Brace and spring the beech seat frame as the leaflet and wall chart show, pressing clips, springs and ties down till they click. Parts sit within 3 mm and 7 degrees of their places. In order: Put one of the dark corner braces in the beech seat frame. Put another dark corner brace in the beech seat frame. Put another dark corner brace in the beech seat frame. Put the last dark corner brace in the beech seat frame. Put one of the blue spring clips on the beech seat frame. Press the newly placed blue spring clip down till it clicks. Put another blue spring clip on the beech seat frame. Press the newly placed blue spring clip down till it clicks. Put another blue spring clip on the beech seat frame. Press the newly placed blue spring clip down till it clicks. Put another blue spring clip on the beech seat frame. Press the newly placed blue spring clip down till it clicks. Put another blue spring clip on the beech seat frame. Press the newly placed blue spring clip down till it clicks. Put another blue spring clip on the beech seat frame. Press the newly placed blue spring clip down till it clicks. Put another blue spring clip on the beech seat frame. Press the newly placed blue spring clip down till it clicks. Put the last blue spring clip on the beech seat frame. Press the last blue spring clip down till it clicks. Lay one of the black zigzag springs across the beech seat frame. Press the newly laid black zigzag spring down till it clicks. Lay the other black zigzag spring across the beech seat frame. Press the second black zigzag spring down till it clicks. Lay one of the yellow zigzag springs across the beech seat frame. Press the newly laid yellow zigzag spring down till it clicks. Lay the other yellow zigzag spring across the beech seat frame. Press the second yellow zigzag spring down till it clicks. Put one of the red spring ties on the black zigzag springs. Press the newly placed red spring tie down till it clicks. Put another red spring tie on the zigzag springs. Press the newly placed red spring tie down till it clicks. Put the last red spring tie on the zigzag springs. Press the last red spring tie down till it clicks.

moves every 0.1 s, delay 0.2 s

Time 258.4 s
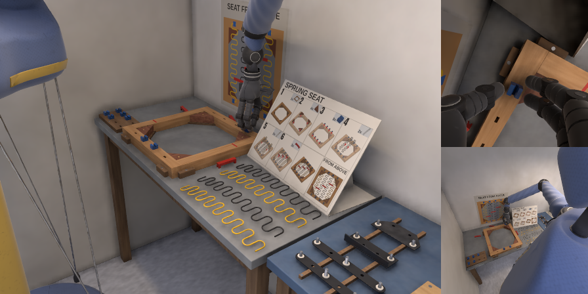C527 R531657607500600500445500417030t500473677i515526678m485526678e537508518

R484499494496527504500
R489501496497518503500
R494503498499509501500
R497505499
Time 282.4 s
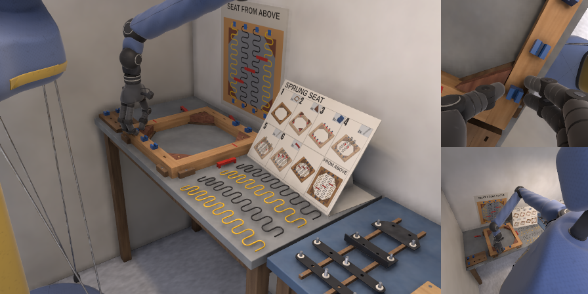C527 R424661604500600500447499415029t500474676i515524677m485525678e515527573

R498484500500501500500
R494485498500507500500
R490491496499514501500
R485496494497522503500e500505498
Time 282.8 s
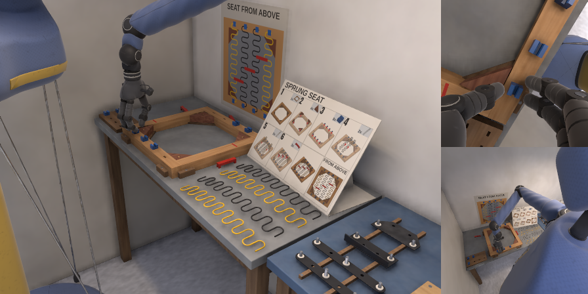C527 R423657604499600500443500418029t500473676i515525678m485525678e516524574

R483498494496527503500e501507498
R487501496497520502500e500508498
R492504498498511501500e502508496
R496506499e502507496
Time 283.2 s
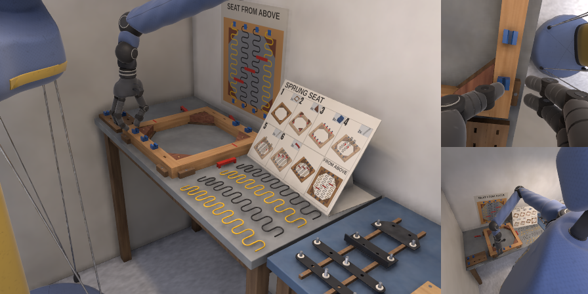C527 R418656602496600497421495439029t500473676i515525678m485525678e515526574

R498506499500501500500e502505496
R499505499e502504496
R499506500t500499501e502504496
R499507500
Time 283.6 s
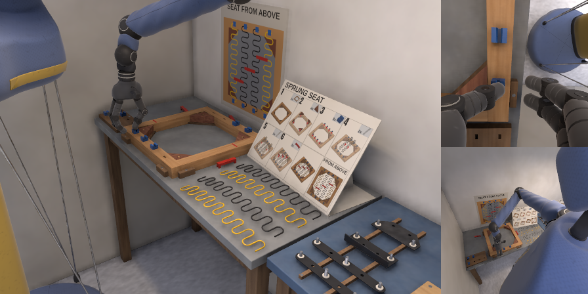C527 R417659602495600496418493444028t500475675i515525678m485525678e515529574

R499508499t500496502
Rt500494503
R498506499t500493503
R498499499t500492504
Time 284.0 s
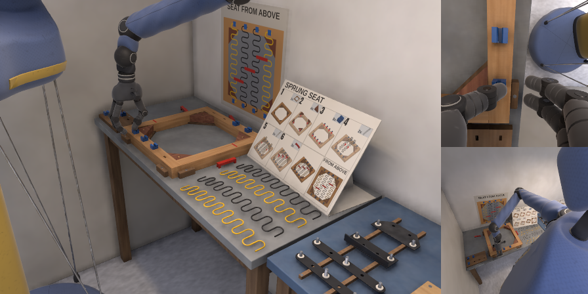C527 R417659602496600497417495444025t500477674i515525678m485525678e514530574

R498493499t500491504
R499493500t500492503
hold
Rt500495501
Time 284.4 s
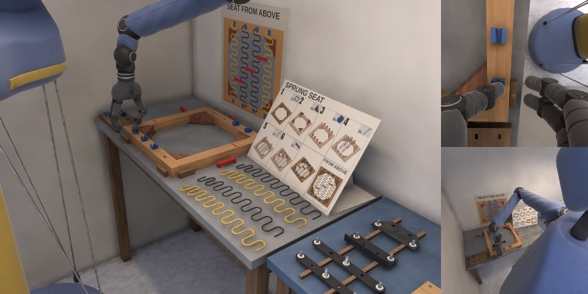C527 R417658602495600497418494444030t500473677i515525678m485525678e515529574

hold
R500497500t500501500m500499500
R500489501t500506498i500498500m500497499
R498481503t500510497i500496499m500495499
R494479512500498500500t500502499i500499500m500499500
